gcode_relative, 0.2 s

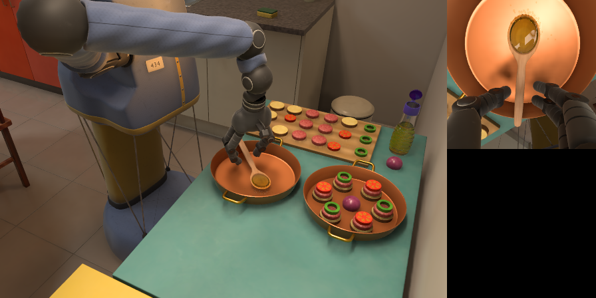R 614 -133 46, -14 9 -99, -54 -84 0, 41, tips 0 -32 177, 15 32 178, -15 32 178. Base. Camera 1136 -894 729, -51 63 -59, 78 62 0

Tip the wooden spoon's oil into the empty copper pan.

G91 G1 X-0.6 Y0.4 Z-5.0 A0.0 B0.0 C0.0 S32.7
M100 (thumb) 0.0 3.2 -0.1
M100 (index) 0.0 -4.2 -0.1
M100 (middle) 0.0 -4.2 -0.1
